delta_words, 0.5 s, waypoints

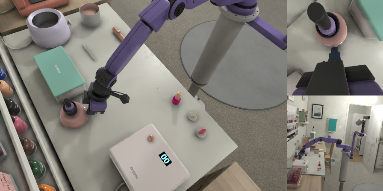R -146 662 322, -33 94 -5, -16 0 99, 0. Camera 695, 6 86 51, 100 -7 0

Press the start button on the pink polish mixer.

R right 20 up 11 away 3 tipaway 0
